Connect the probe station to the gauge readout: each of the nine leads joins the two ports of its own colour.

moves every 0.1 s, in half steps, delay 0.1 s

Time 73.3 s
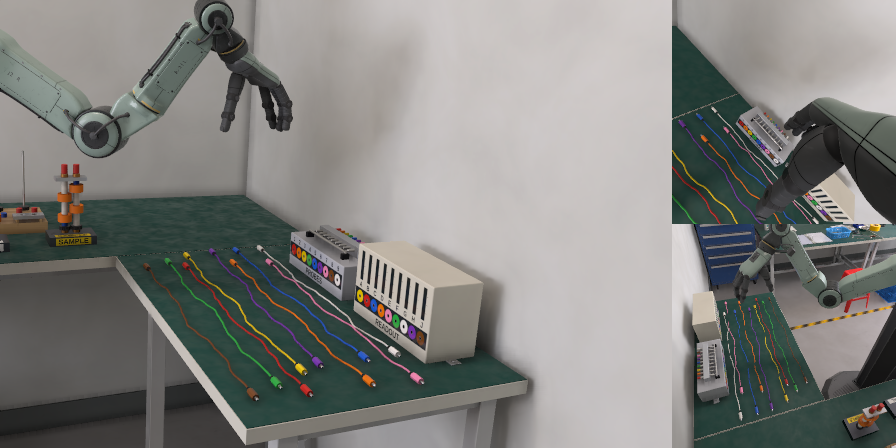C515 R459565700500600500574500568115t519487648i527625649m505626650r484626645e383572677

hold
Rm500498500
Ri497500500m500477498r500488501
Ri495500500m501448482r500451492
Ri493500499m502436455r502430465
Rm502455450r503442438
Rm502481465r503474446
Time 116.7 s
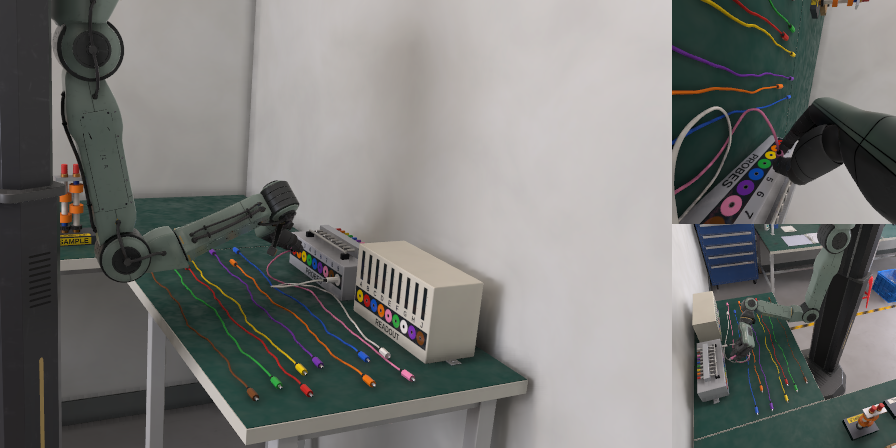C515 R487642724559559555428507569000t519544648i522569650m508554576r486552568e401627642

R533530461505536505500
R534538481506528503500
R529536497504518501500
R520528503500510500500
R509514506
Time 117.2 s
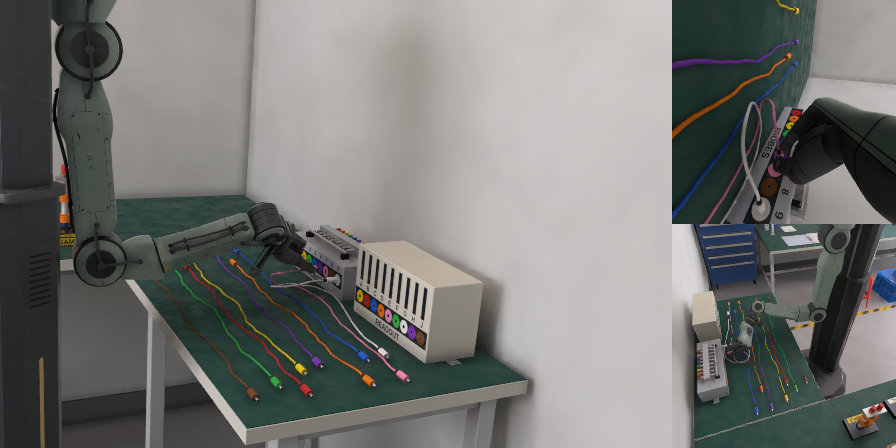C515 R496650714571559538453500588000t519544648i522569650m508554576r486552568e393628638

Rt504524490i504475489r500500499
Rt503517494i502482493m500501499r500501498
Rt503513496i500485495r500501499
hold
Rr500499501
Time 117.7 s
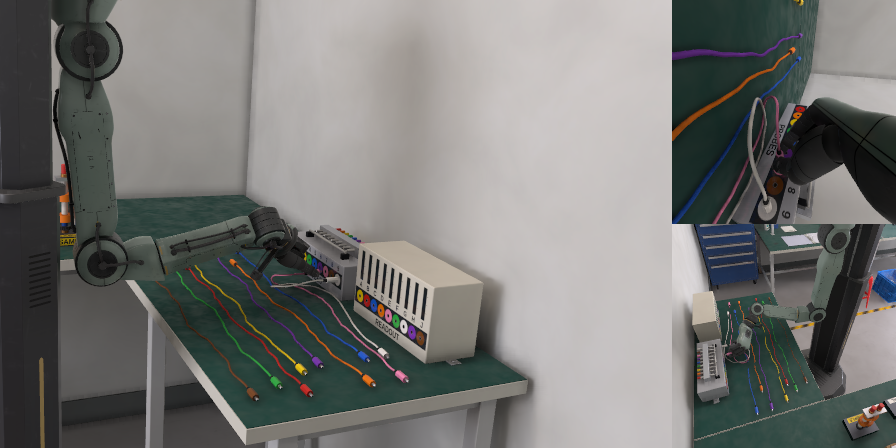C515 R497652715572559537454500589000t519544648i521569650m508555575r486552566e393628638

hold
hold
R502500500
R506500503
R508500503
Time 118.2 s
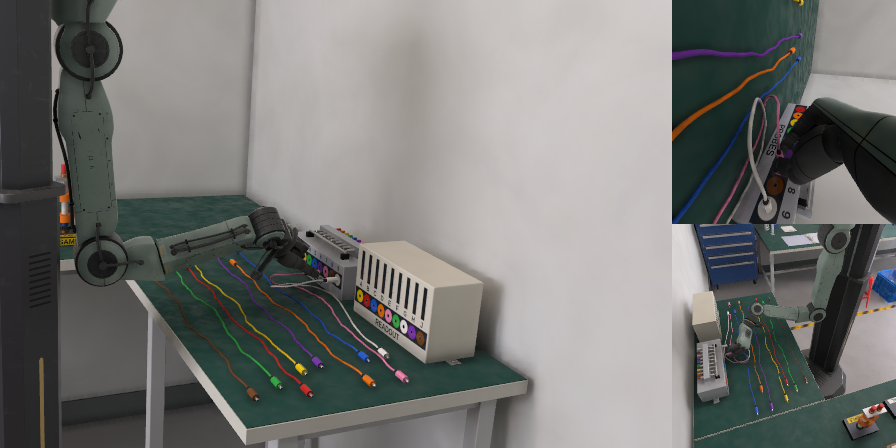C515 R497652715572559537454500589000t520543648i521569651m508555575r486552567e393628638

R506500503
R506500503
R506498503
R506498503
R506500503
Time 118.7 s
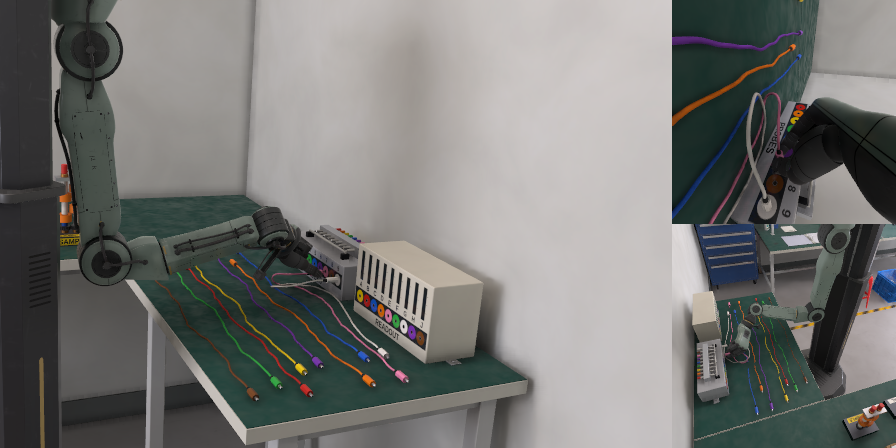C515 R499652715572559537454500589000t520543648i521569651m508555575r486552567e395628639

R506500503
R508498503
R510498504t501518494i503482493m500499501
R513500504t501521492i504478491
R516500503t501524490i504475489
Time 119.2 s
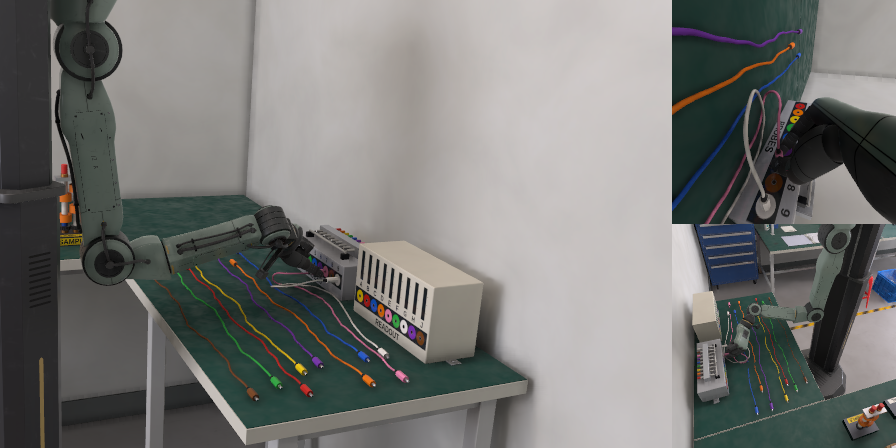C515 R500652716572559537454500589000t521543648i521569650m508555575r486552567e397628639

R518500503t502528489i505472488
R515500505t502530487i500469485
R511502506t509529487i495471484
R517498507t514529488
R521496508t517529488i504470485
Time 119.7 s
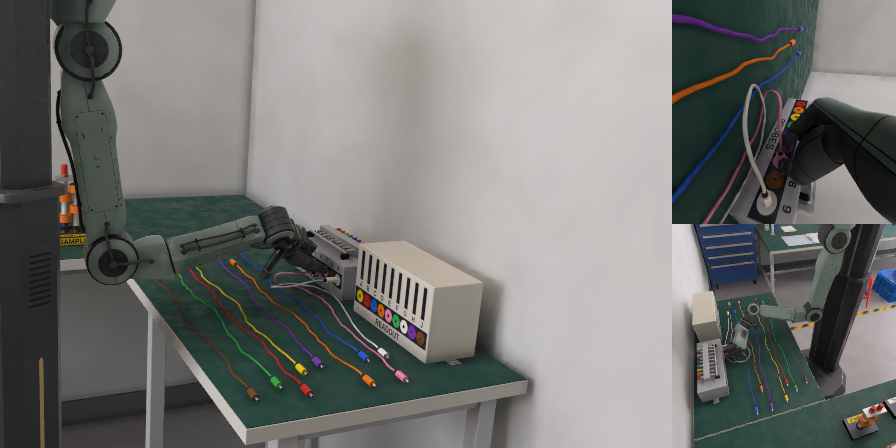C515 R501652716571560537454500589000t511547646i524567650m508554576r486552567e398627640

R521496506t512529488
hold
R513498504
R508500503
R502500500
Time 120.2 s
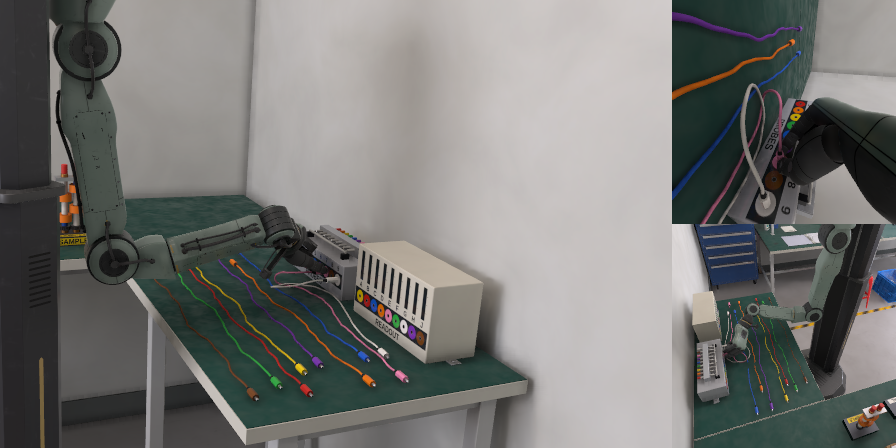C515 R501652717571560537454500589000t512545647i522567650m508554576r486552567e399627640

R498500500
R496500499
R496500501
Rt511524491i505475489
hold
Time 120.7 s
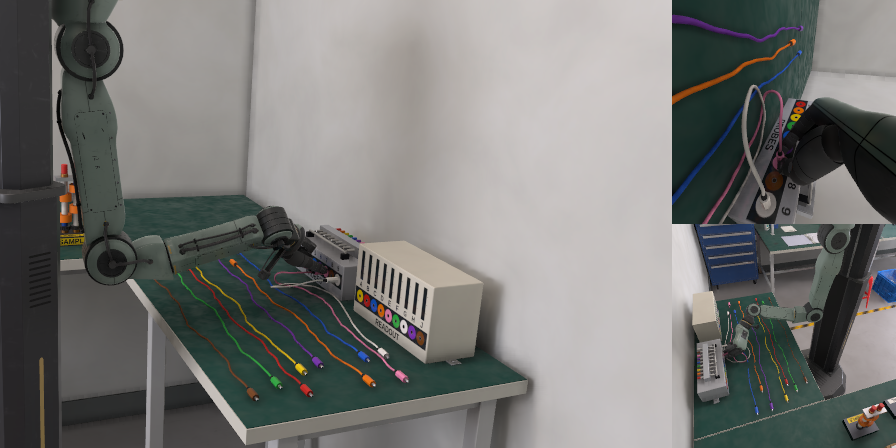C515 R501652717572559537454501589000t512545647i522567650m508554576r486552567e397628640

Rt511527489i505472487
Rt511530487i506469484
Rt509523491i505476489
R496500499t503508498i501492497
Rt500499500i500501500
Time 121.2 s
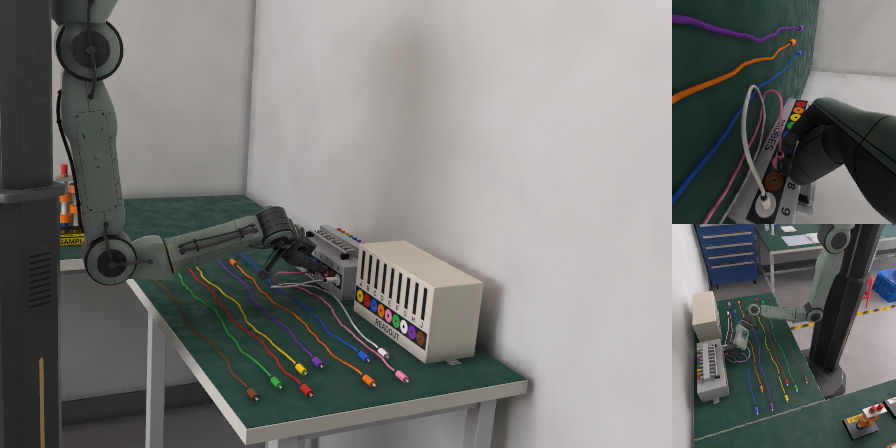C515 R501652717572559537454501589000t512545647i522567650m508554576r486552567e397628640

hold
Rt501500500i500501500
Rt501500500
Rt501498500i500502500
Rt501496499i499504499
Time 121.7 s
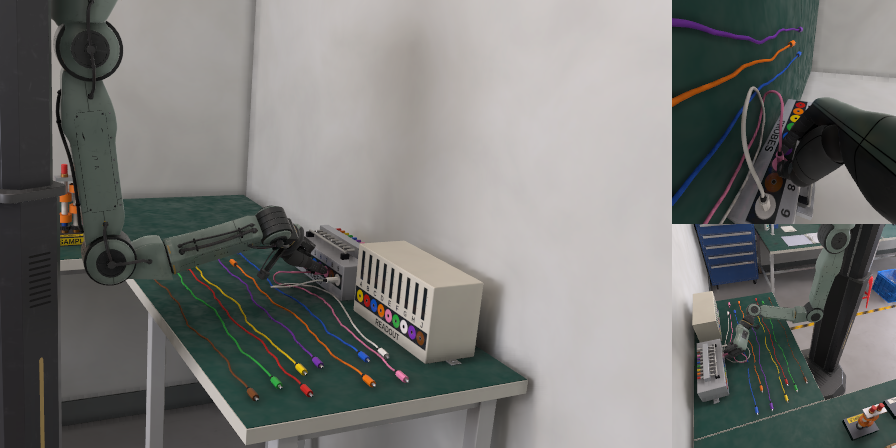C515 R501652717572559537454500589000t511542647i522569650m508554576r486552567e397628639

hold
Rt502498500i499502500m500500502r500499502
Rt504500502i500501501m500499506r500499506
R494500497t505500502m500497507r500499507
R491500494t505500501m500499508r500499507
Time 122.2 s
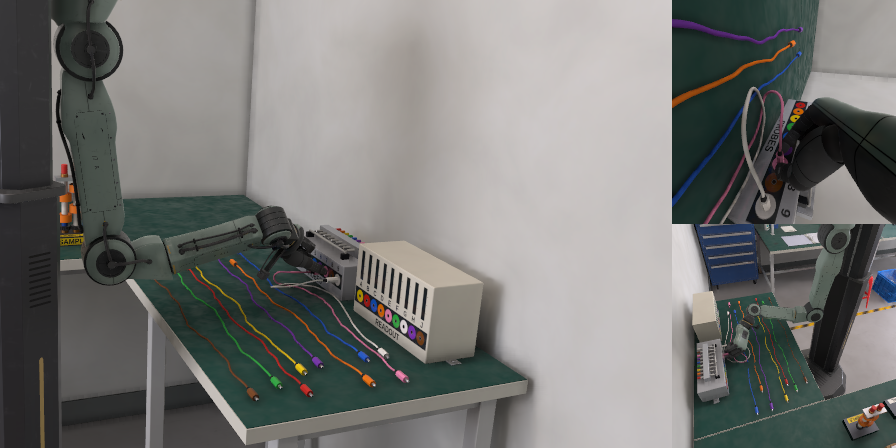C515 R501652717572559537454500589006t514538647i521574650m508553578r486551570e397628639

R487500494m500501505r500499506
R487500494t502500500m500501505r500498505
R487500494r500499503
R489500494m500500503
R492502497
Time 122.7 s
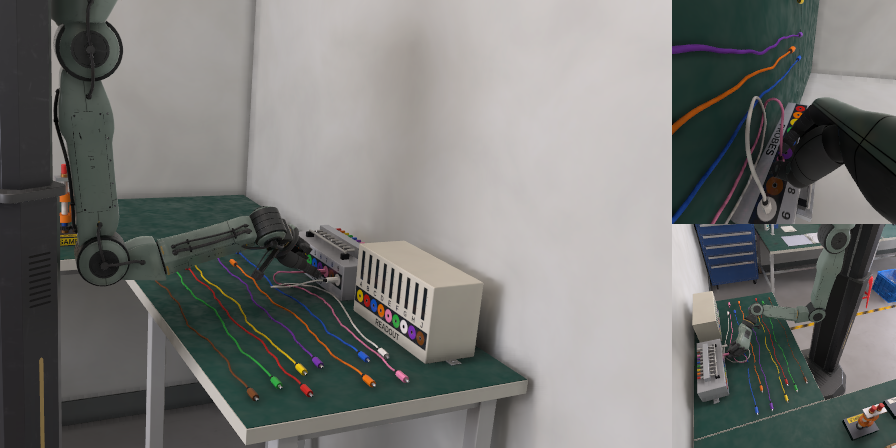C515 R497652715572559537454500589005t519538648i521574650m508552588r487548579e394628638

hold
hold
hold
R500496498t500503500i500496500
Rt500504500i500495500
R500498498t500504500i500494500
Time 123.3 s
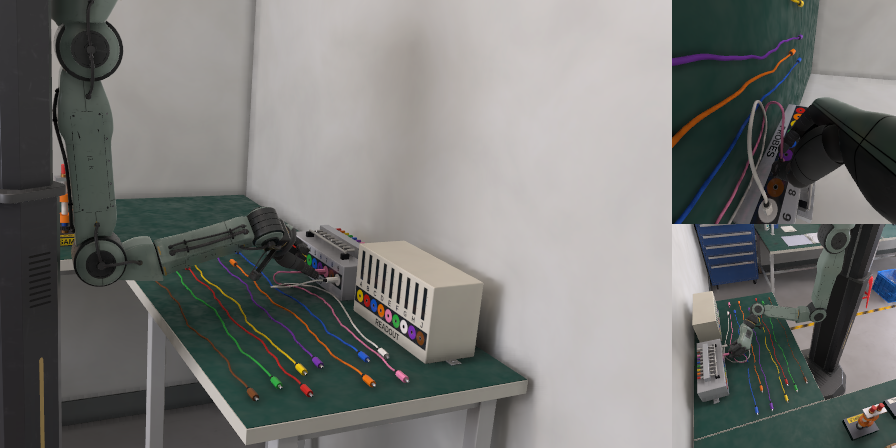C515 R496652714572559537454500589005t519539648i521573650m508553589r487548579e393628638

Rt501504500i501494500
Rt501504500i501494500
R498500502t500504500
Rt500505499i501493498
Rt501517494i503481493m500500497r500500497
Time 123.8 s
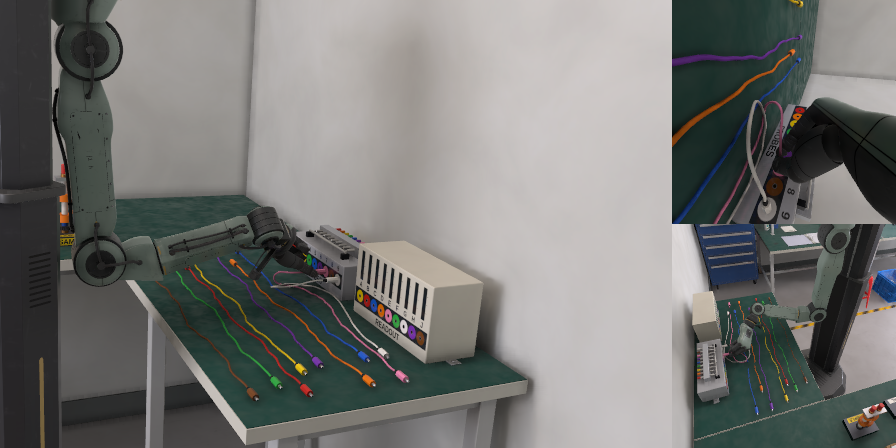C515 R496652714572559537454500589000t520544649i522566651m508553589r487548579e392628638

Rt503528489i505470487m500500496r500500496
Rt503531487i506468485
R500500500i506468485m500500496r500500497
Rm500500496r500500497
R500500502m500500496r500500497
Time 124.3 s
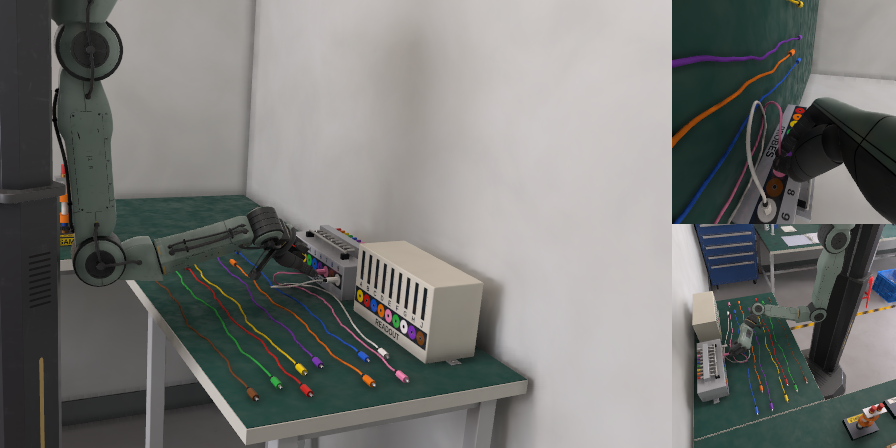C515 R496652714572559537454500589000t520545649i523563651m508553585r487548575e392628638

R504500503t504531487m500500496r500501497
R507500505m500500496r500501497
R511500506
R515500507m500501497r500501497
R517500507
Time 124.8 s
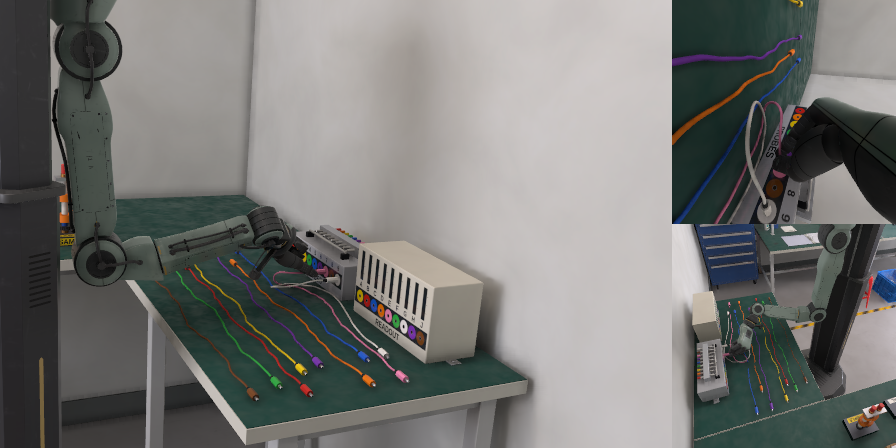C515 R496652715572559537454500589000t520545649i523563651m508553578r487549570e393628638

R517500507
R519500509r500502499
R521500510
R523500510
R521500510
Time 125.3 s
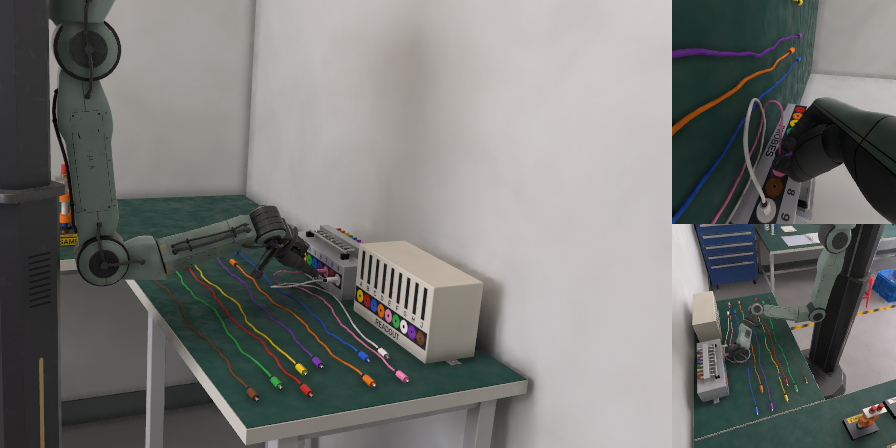C515 R497652715571560537454500589000t520545649i523563651m508554576r486552568e395628638

R515500507
R510500504
R504500501
R498500498
R496500497
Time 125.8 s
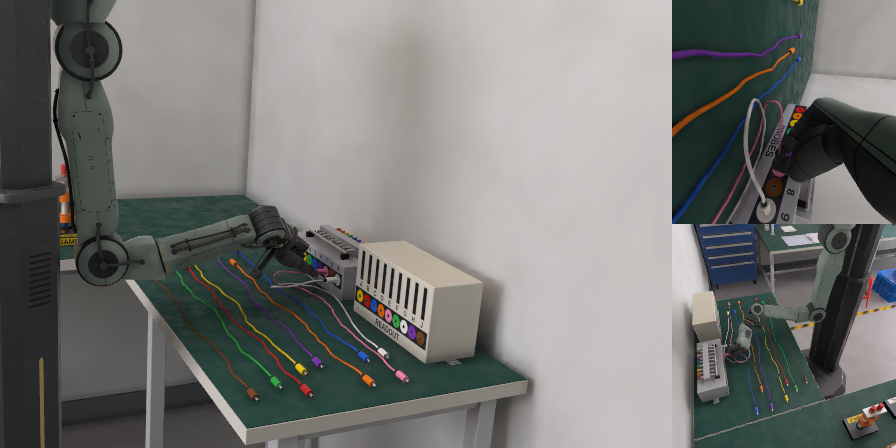C515 R497652715572559537454501589000t520545649i523563651m508554576r486552568e394628638

R496500497
hold
R496500499
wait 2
R496498499
R496496499t503522491i504478490m500499503r500498502
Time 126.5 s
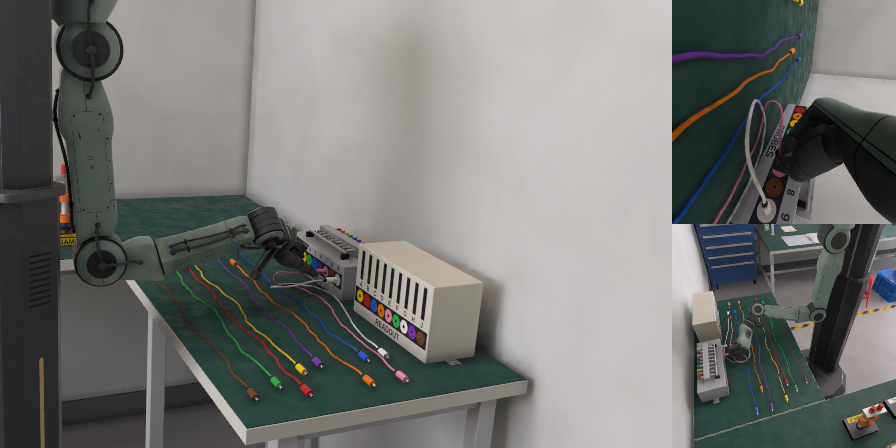C515 R497652715572559537454500589000t519545649i522563651m508554576r486552568e393628638

R494492497t501505497i500499498m500498508r500497508
R489486494t500494500i498511500m500500509r500499508
R476476488t500492500i498512499m500500507r500498509
R462464487500498500500t500491501i499512500m500500506
R450460510502484500500t500496500i499505500
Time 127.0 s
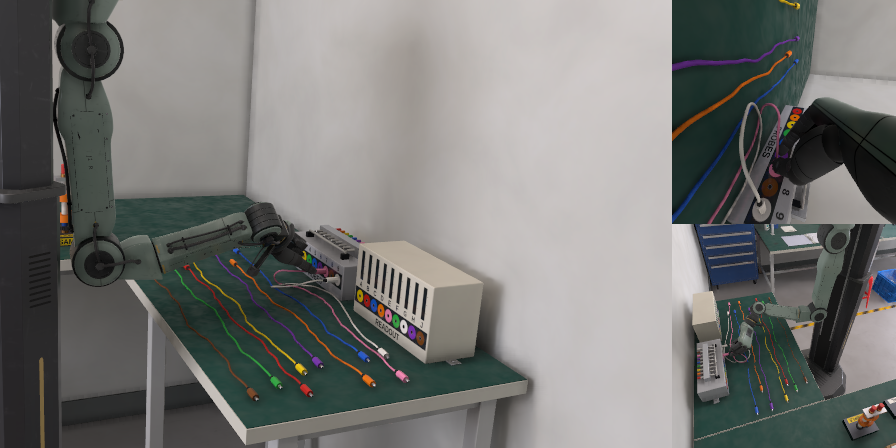C515 R494649714572559537454500589002t519541648i521571650m508553585r487549576e391628637

R440462541502468500500i500501500r500500501
R437470570502456498500i500499500
R438476591504446499500
R437482599504442501500
R438488601504442501500
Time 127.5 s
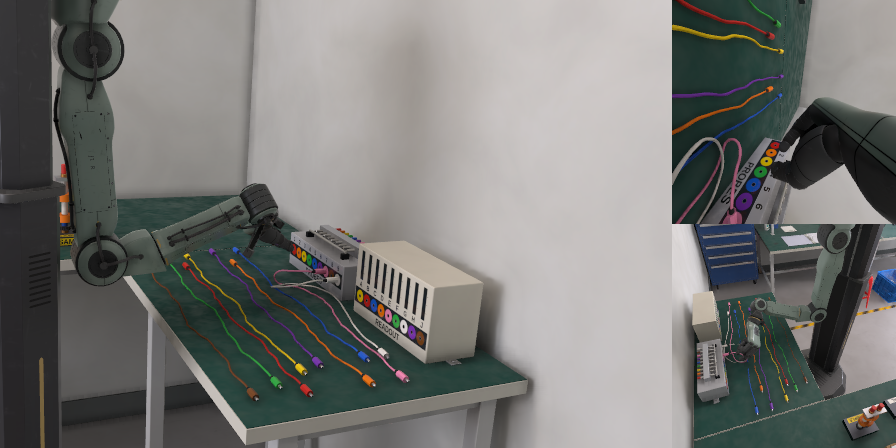C515 R477639728558557558429500570008t519537648i521576650m508552589r487548580e394628639

R438498603504440503500
R438504603506440503500
R440510601506442503500
R443518598504446503500
R448524589504450503500
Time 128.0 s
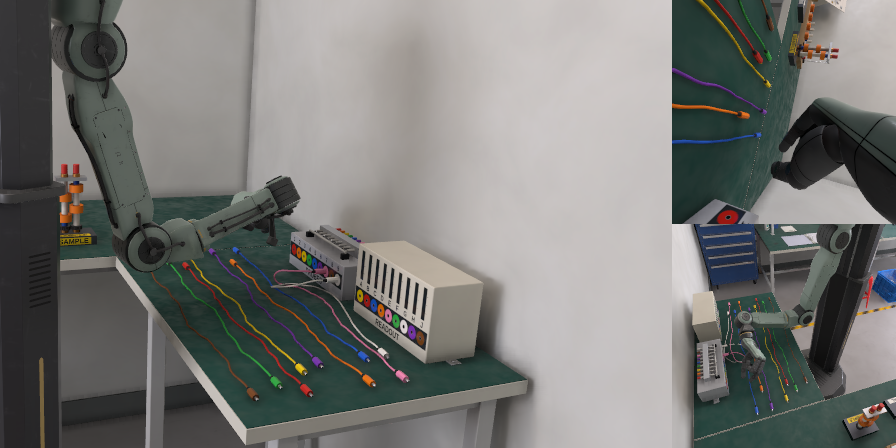C515 R459639756518555582403497524008t519537648i521576650m508552589r487548580e412623654

R456530578504456503500
R468538557502468502500
R477546539500480502500
R488542520500488500500
R497532508
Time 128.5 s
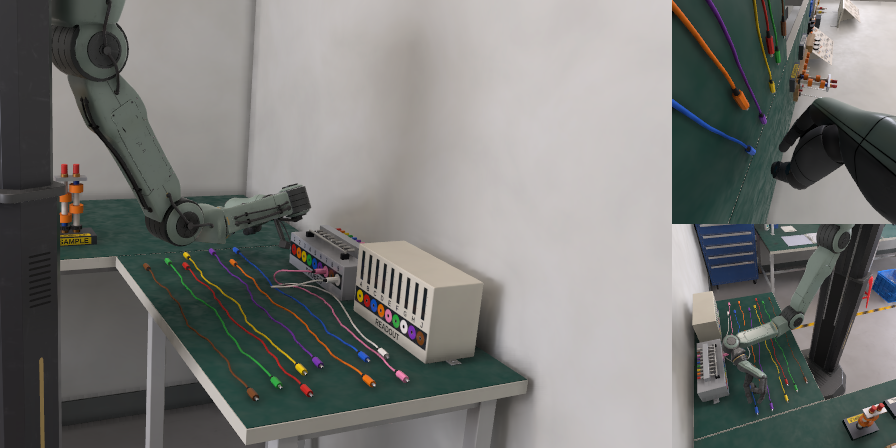C515 R447649775488553584401495489008t519537648i521576650m508552589r487548580e424614672

R498518502
hold
R500500500
hold
R500502500t500499500
R500512500
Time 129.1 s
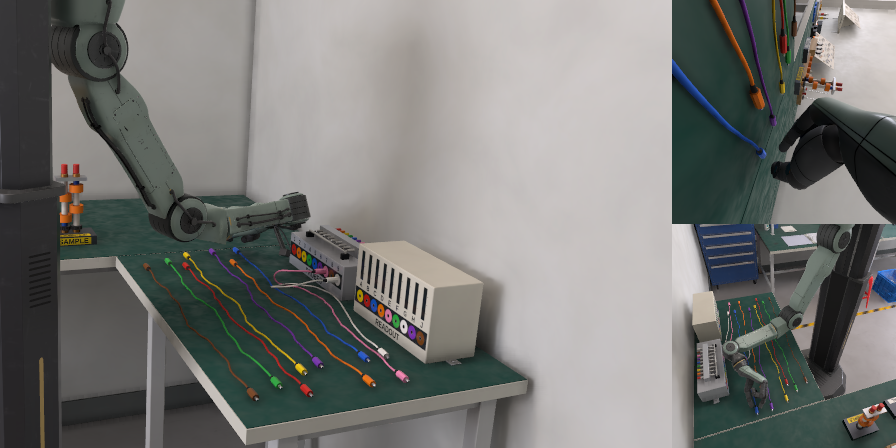C515 R446653776486553584401496486008t519537648i521576650m508552589r487548580e425613674

R500526500500502500500
R500530500
R500528500
R500522500
R500516500t500501500
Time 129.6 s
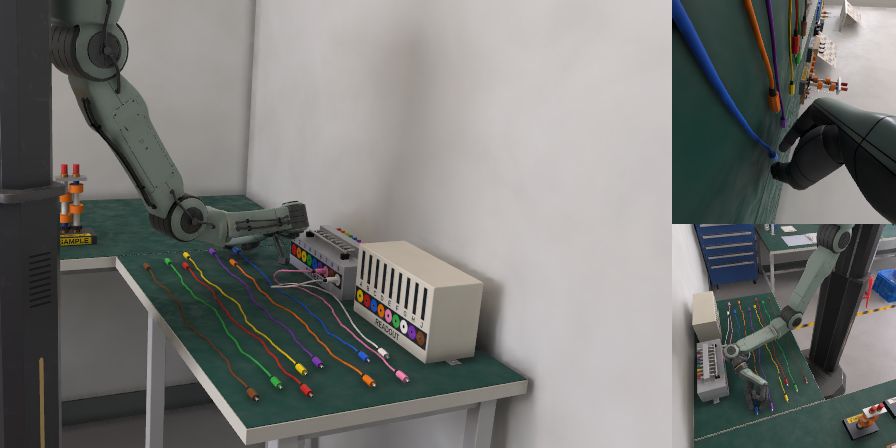C515 R446659776487553584401495487009t519536648i521576650m508552589r487548580e425613674

R500508500
hold
Rt501502500i500497500
Rt502508498i501492498m500500497r500501497
Rt502513497i502487496m500500496r500500496
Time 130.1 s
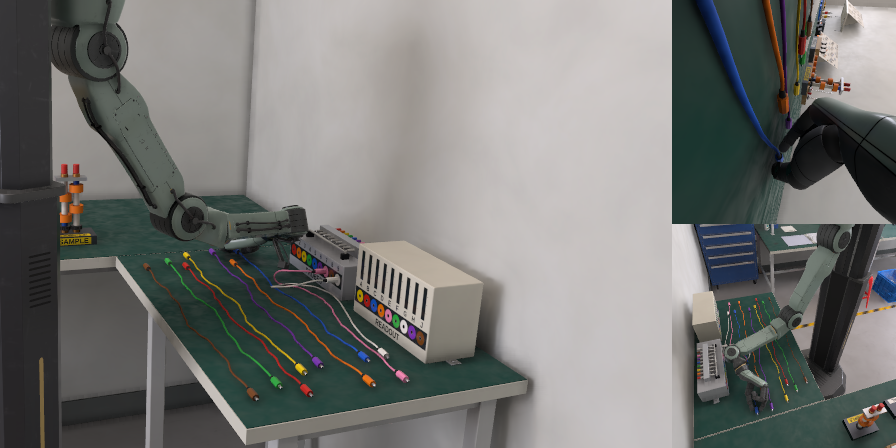C515 R446661776487553584401496487008t518537648i521575650m508552589r487548580e425613674

Rt502515496i502485495
Ri502487496m500500496r500500497
R502486500m500500496r500500497
R502466498i502487496m500500496r500500497
R513450494499502496500t501507498i501491497m500500496r500501497
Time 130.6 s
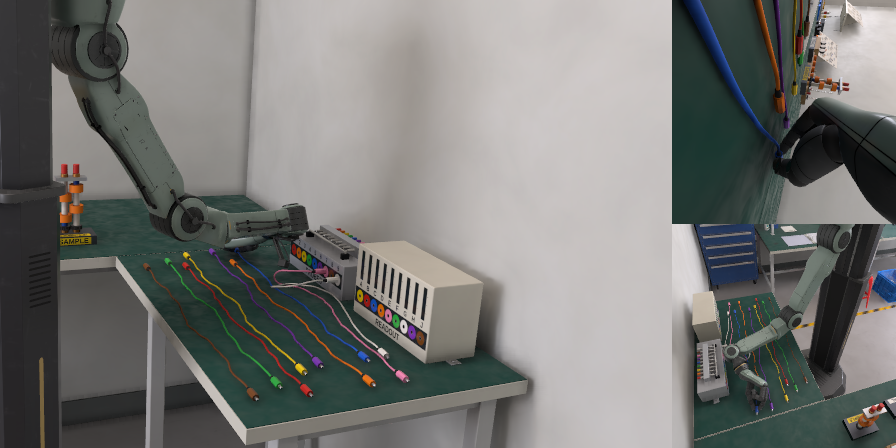C515 R446659776487553584401496487000t519544647i522570649m508552582r487549574e425613674

R529442487499504492500t501502500i501496499m500500496r500501497
R553436475498506486500m500500496r500501497
R573436466497508479500t500504499i501495499m500501497r500501497
R583440463498508477500t500507498i501493498
R585444464498508477500t500509497i501492497m500501499r500501498
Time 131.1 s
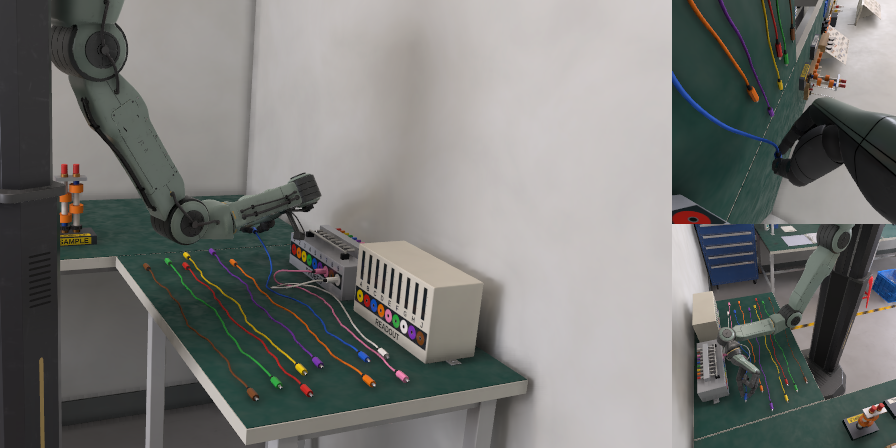C515 R460642770499555583401509493000t520542648i522570649m509553577r487550569e426614671

R579456467497508481500t501510497i501490497r500501499
R570472471497508483500t501511496i502489496
R558490479496506487500
R545502485498504489500t501508497i502491497
R530512493t500503499i500496499m500500499r500501499
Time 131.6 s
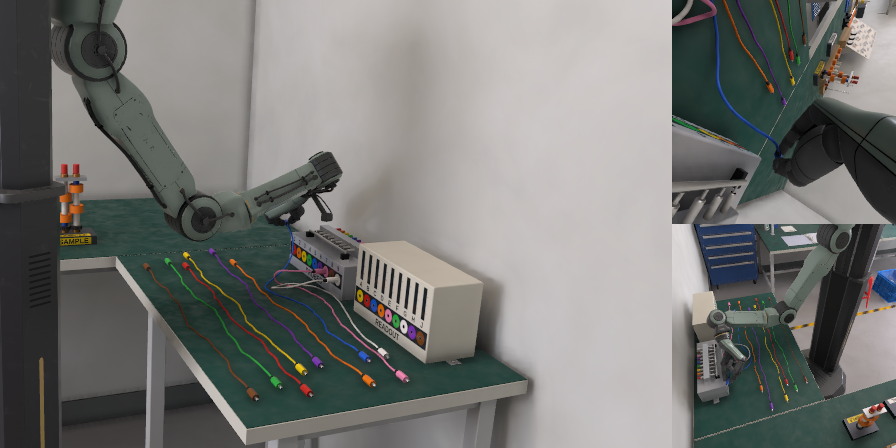C515 R480635762513557581403524498000t520544647i522569649m509554576r487551568e434611669

R517518497498502498500t500502499i500497499
R506514499
Rt500504499
Rr500500501
Rm500500501
Rt500503500
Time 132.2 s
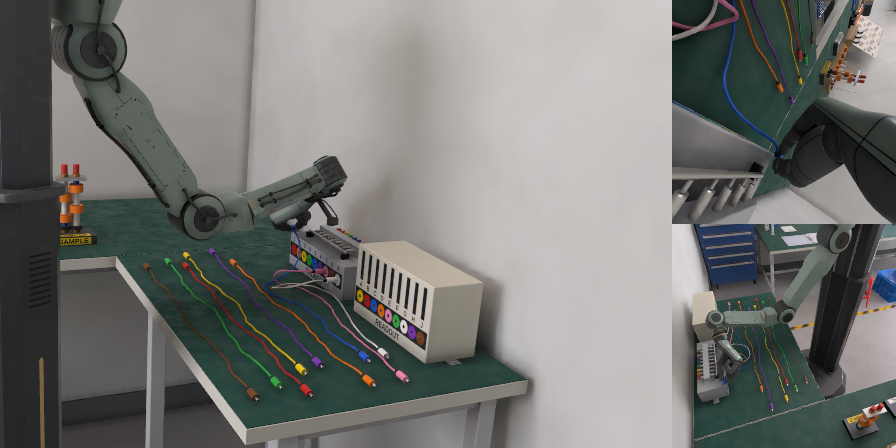C515 R483637761515557581403526499000t519543647i522570649m509554575r486552567e435610669

R500506500t500502500i500498500m500500502r500499501
R502512500t500501500i500499500m500500503r500499502
R504512499m500499504r500498503
R504512499r500499503
R504510501m499500503r500499503
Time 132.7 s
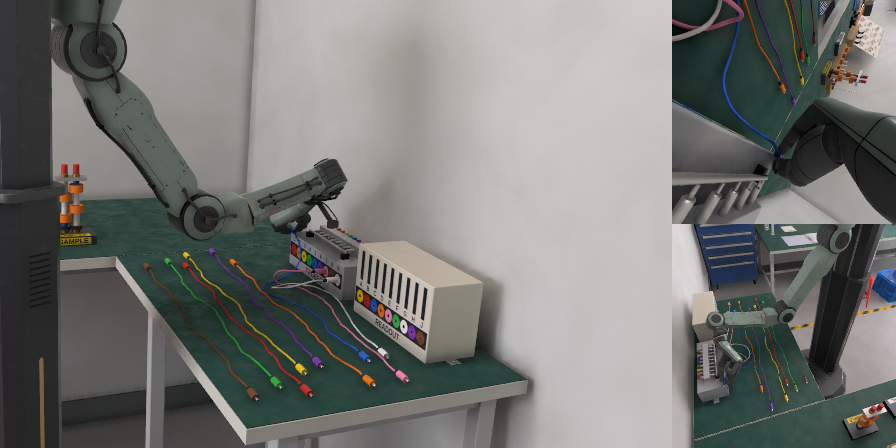C515 R484639761515557581403526499001t519542648i522571650m509553579r487551570e435610669

R502510500t501502500
hold
Rm500500501
hold
hold
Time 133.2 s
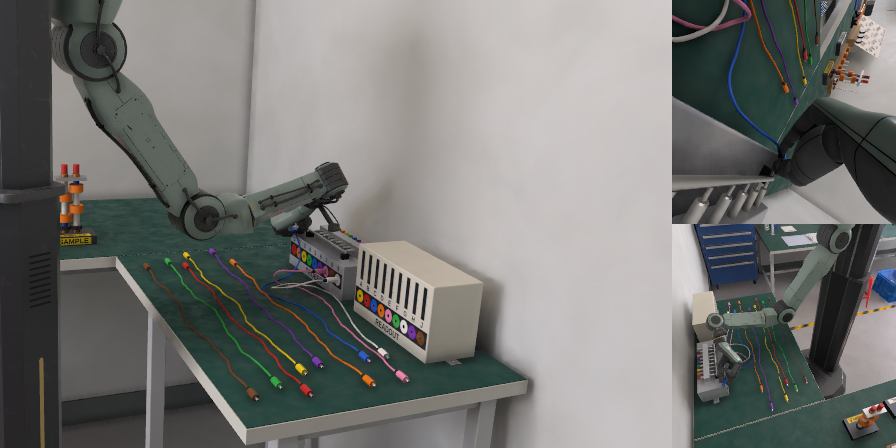C515 R484641761515557581403526499001t518541648i522570650m508553582r487550572e435610669

R498492500t502504499i500497500
R494486499t502507498i500495499m500500498r500500499
R485480495500502500500i501494498m500500496r500501497
R476478488500504500500t501507498i501493498
R474486471501516504500t501507498m500500497r500501497
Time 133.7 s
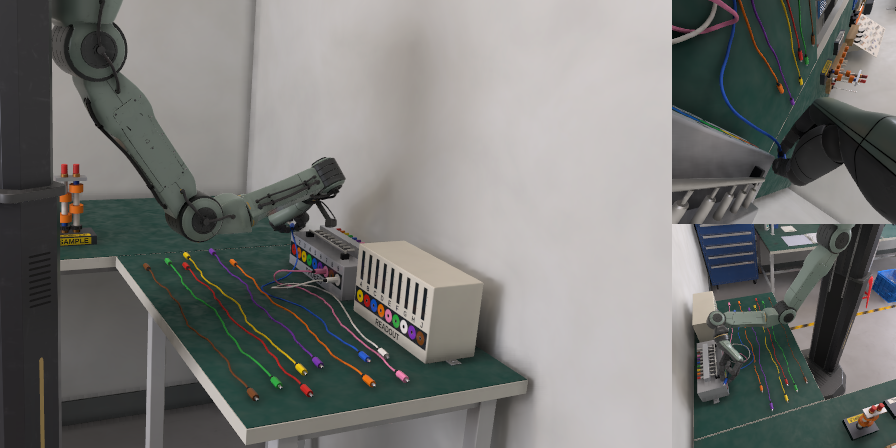C515 R482638760516557581403526500000t519543648i522570650m508553579r487550570e434611669

R477496456503532509500t501508498i501493498m500501497
R479504442502544511500t501510497i501491497r500501498
R485508435504552511500t502512496i502489496
R497514437506556513500t502513496i502487496
R508518442506558513500t502515495i503486495
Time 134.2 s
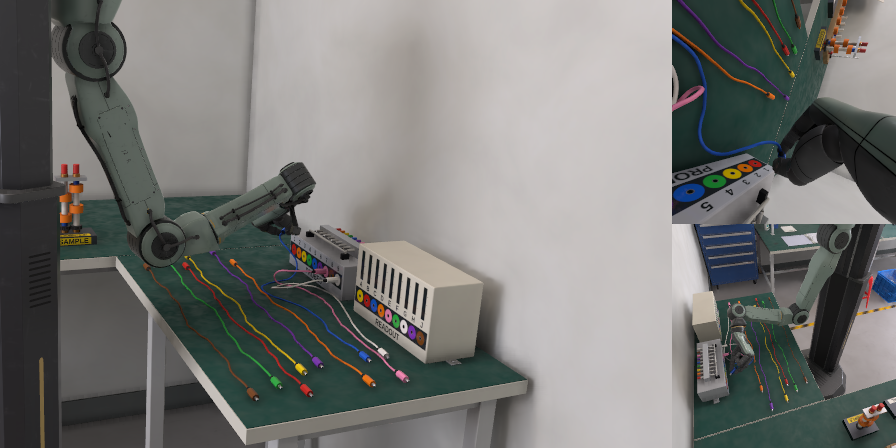C515 R478638745539558571408517536000t519543648i522569650m508554576r486552567e417622655

R517520446508558512500t502513496i502487496
R519522446509556510500t502514496i502486495
R519520450509552508500t502516495i502484494
R519520461509546506500
R524530476508536503500
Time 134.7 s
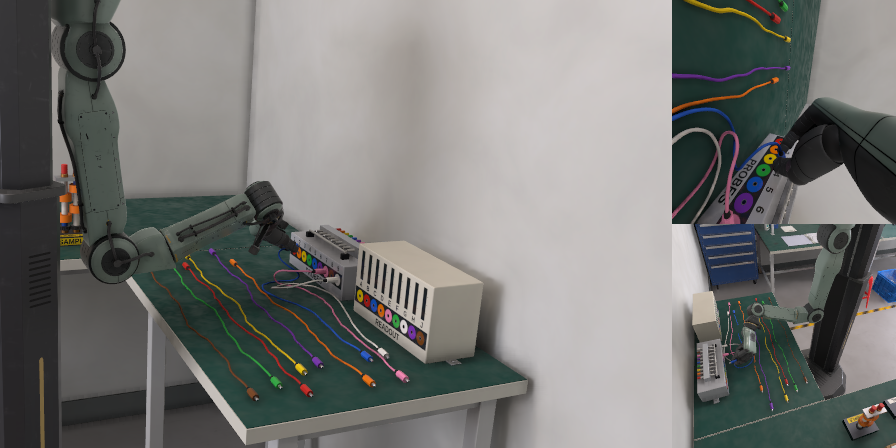C515 R483643730565559548438504578000t519544648i522569650m508554576r486552567e397627641

R528540493506528501500
R524538502502518500500
R517526507502510500500
R509512506t502513496i502487496
R504504501t501508498i501492498
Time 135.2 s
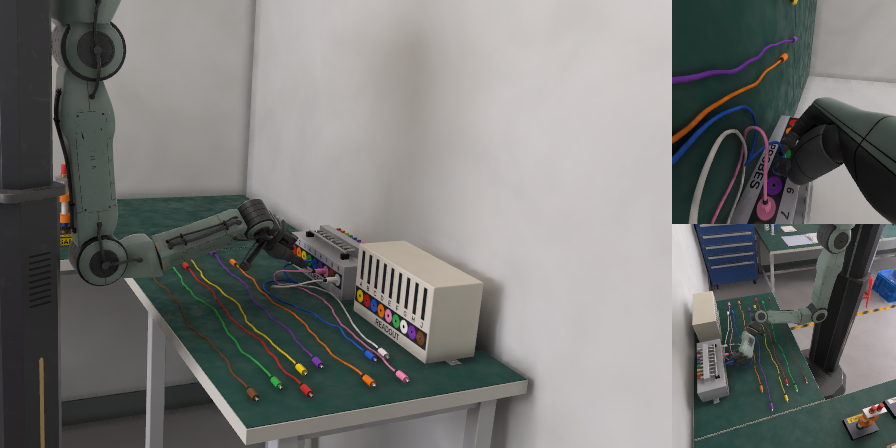C515 R490652728572559537454500589000t519544648i522569650m508554576r486552567e392628638

Rt501506498i501494498
R500500500
hold
hold
hold
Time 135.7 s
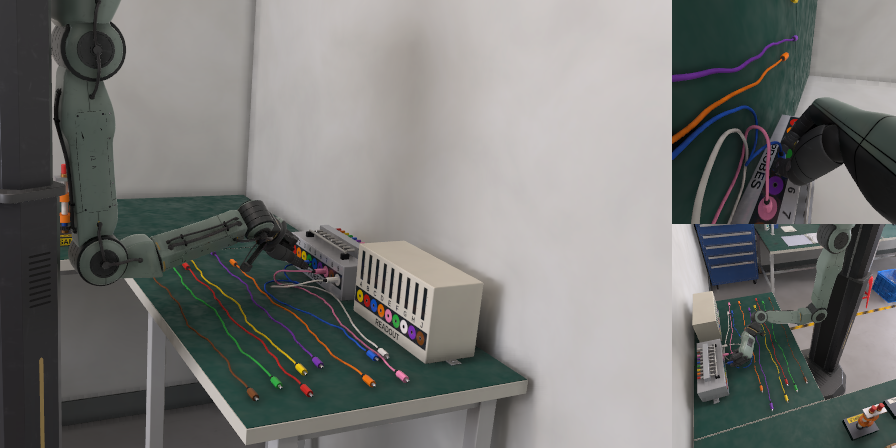C515 R490652728572559537454500589000t519543648i522570650m508554576r486552567e392628638

hold
hold
R502500502500502502500t501509498i501492498
R504502503500504502500t502514496i502487496
R504502503500504502500i502486495
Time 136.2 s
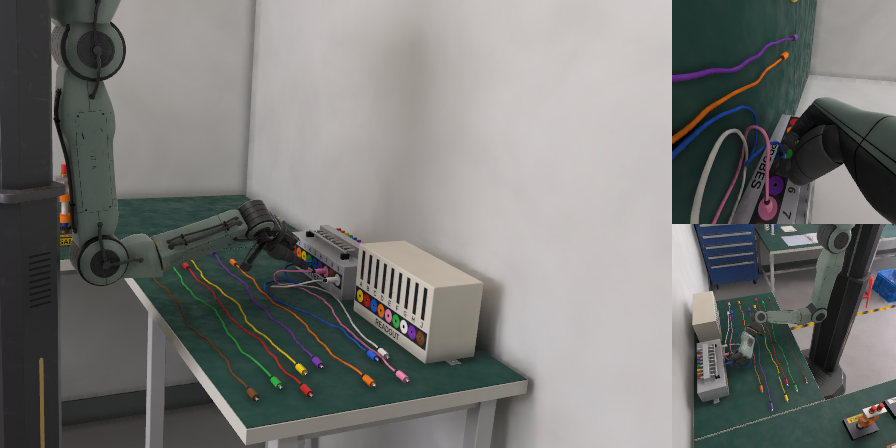C515 R490652728572559536455500589000t519543648i522570650m508554576r486552567e392628639

R504502503498504502500t502514496i502485495
R504502503
R504502503t502515495
R506500503
R506500503
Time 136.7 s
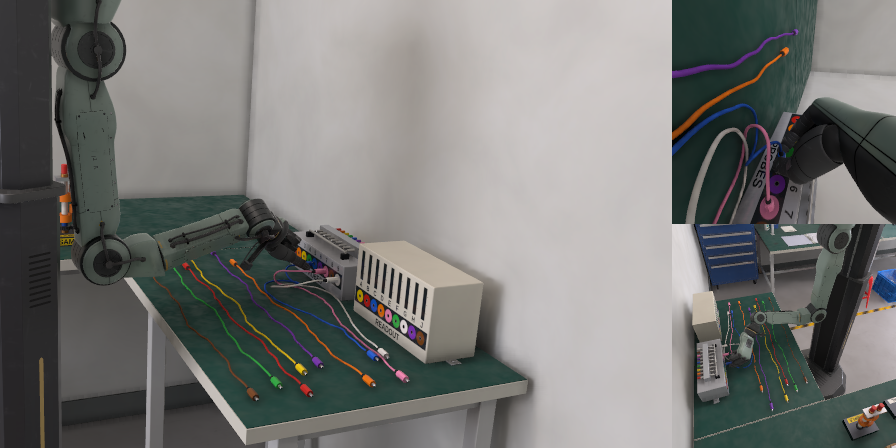C515 R491652729572560534457500590000t519544648i521570650m508554576r486552567e393628639

R506500503
R510498504t502517494i503481493
R511498504t503521492i504478491
R515496505t503524491i505475490
R517496505t503527489i505472488
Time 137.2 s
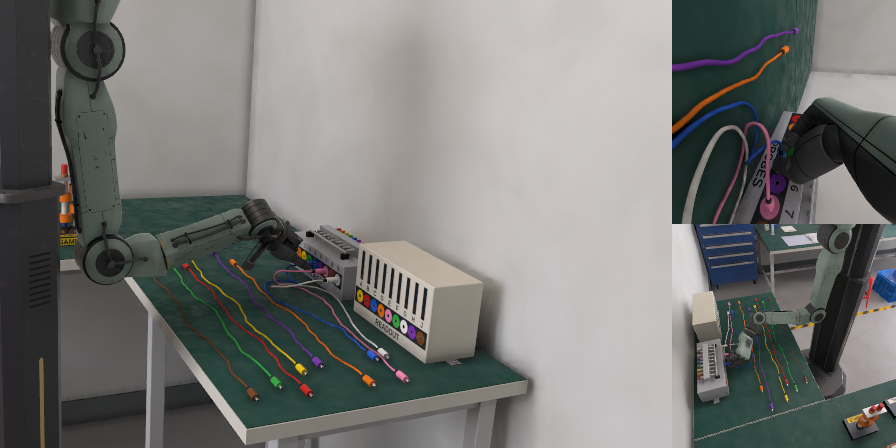C515 R492653730572560534457500590000t520544648i522569650m508554576r486552567e394628640

R513498504t502530487i501470485
R511498506t505529486i497475486
R511494508t506526488i502478488
R514492511
R519490509t507527488
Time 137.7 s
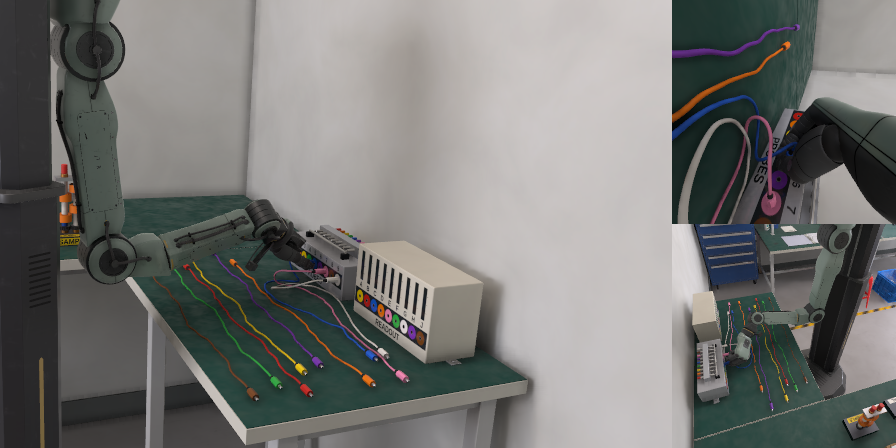C515 R494653730572561534457501590000t516549646i523559647m508554576r486552567e396628641

R519490509
hold
R509490506
R503490505t507528488
R497490504
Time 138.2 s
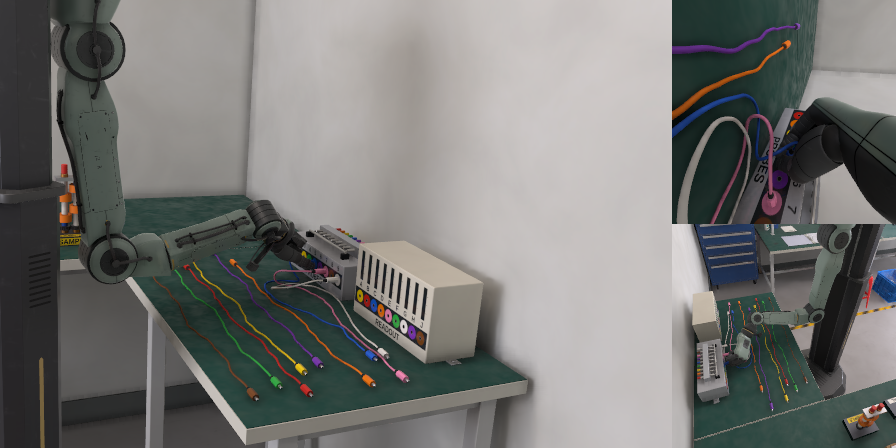C515 R495653730572561534457501590000t516549646i523559647m508554576r486552567e396628641

R491490503
R491492503
R491492505
Ri505478488
Rt508529487
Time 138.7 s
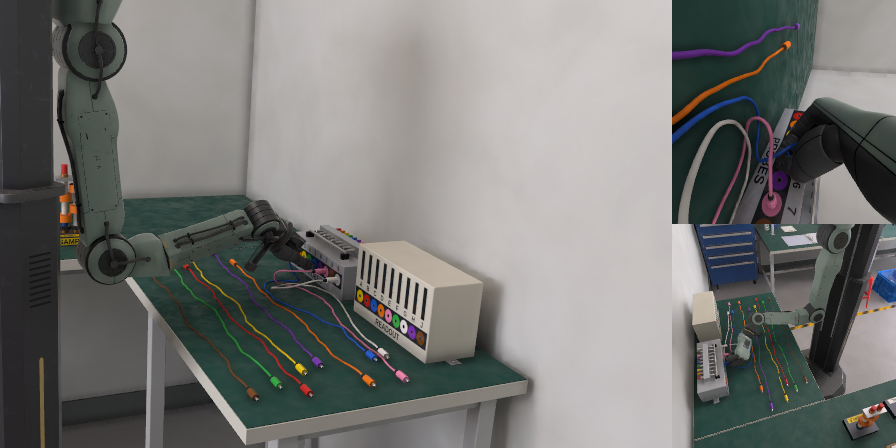C515 R494653730572560533458500591000t515548647i523558647m508554576r486552567e395628640

hold
hold
R498498500500500500500
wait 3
R500500500
hold
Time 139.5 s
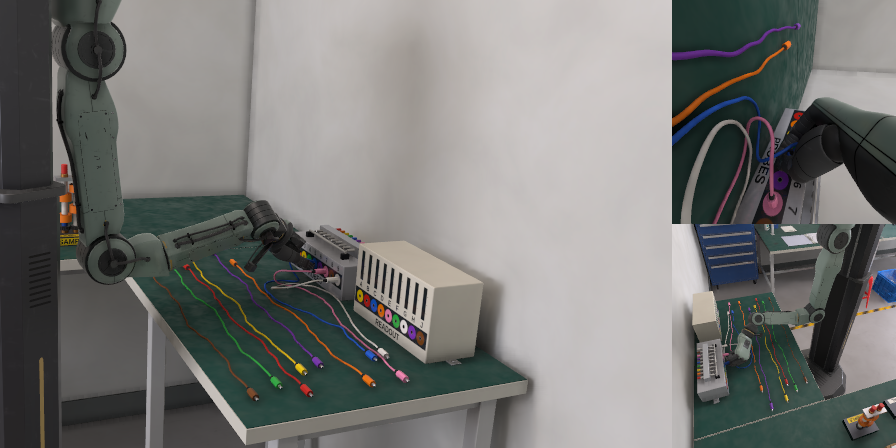C515 R494654729572561533458500591000t515549647i523559647m508554576r486552567e395628640

hold
Rt508527487
Rt508526487i505479489
R500500500t508525487i506480489
hold
Rt507524488i506481489
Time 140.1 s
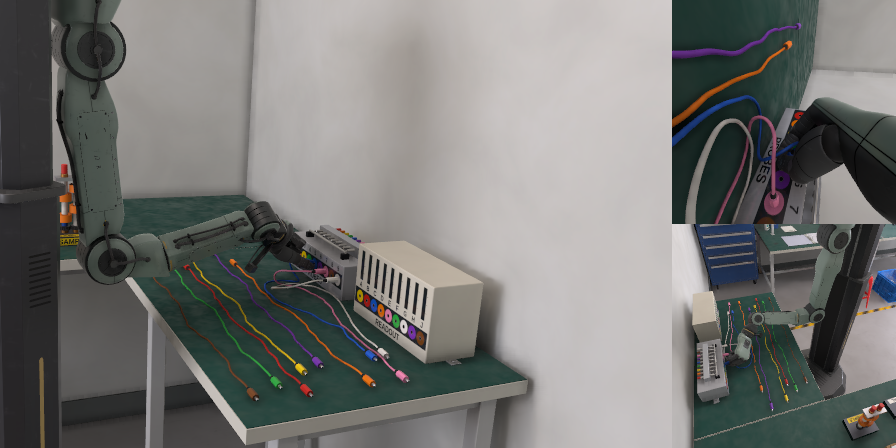C515 R494654729572560533458500591000t514550645i523559647m508554576r486552567e395628640

Rt507523488i506482489
Rt504512493i505491495
Rt499498498i503503501
Rt498494499i502506502
Rt499488502i496515504m500499506r500498505
R496498501t501489503r500498506
R487492502t503493503i497509502m500499508r500498507
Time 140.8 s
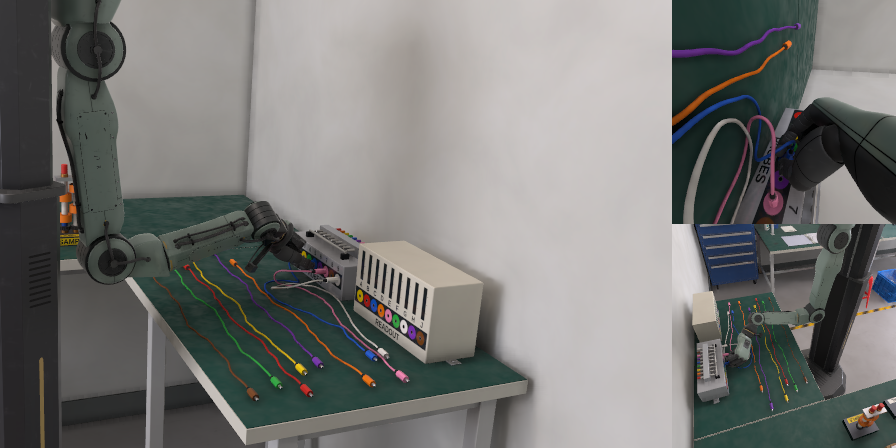C515 R494654729572560534458500591000t513544644i526565648m508554577r487551569e395628640

R482490501502500500500t503497502i498504501m500499506r500499506
R482494497t503499502i498503501m500500506r500499505
R487498496t503500501m500500504r500499504
R489500494t502501501i499500500m500500503
R491500494
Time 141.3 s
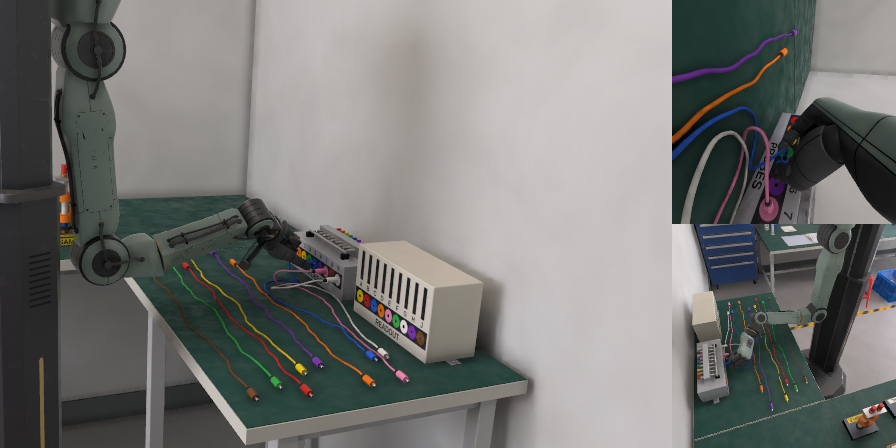C515 R490652729572560534458499591009t517536648i522575651m508552588r487548578e393628639

hold
Rt501501500i499500500
hold
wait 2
R503496496i500498500
R503494492t500503500i500495500
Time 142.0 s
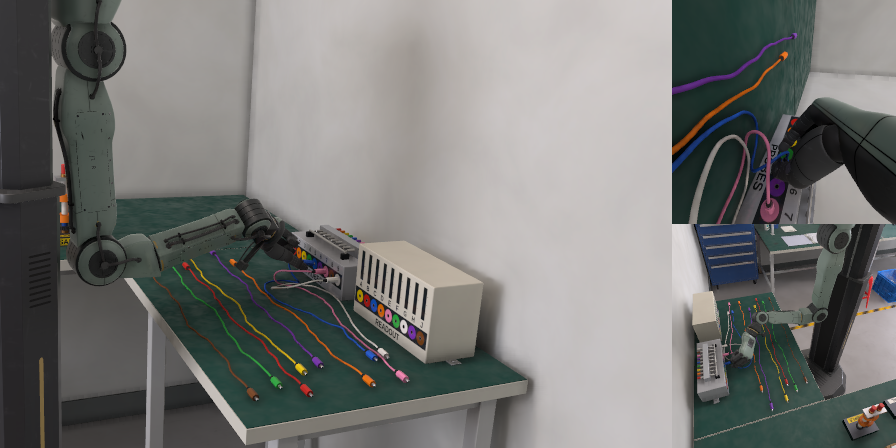C515 R489652728572560534458499591007t519538648i521575651m508552589r487548579e391628638

R503494494t500504500i500494500
R500498500i501494500
R497502504t500503501i501494500
R495504505t500503500i500499499
R495502505t500504500
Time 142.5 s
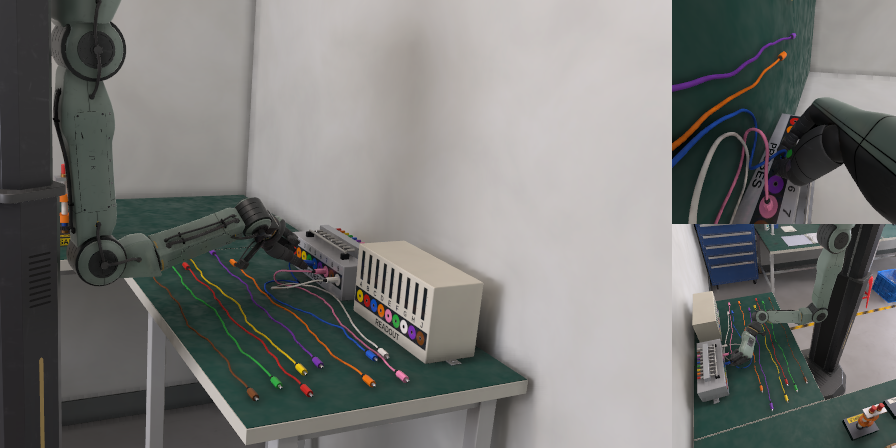C515 R489652728572560534458499591000t519542649i522568651m508552589r487548579e391628638

Rt500506500
R500500500t500503500i500501500
Rt501506498i501493498m500500499r500500499
Rt502515494i503483494m500500497r500500497
Rt503524489i505475489m500500496r500500496
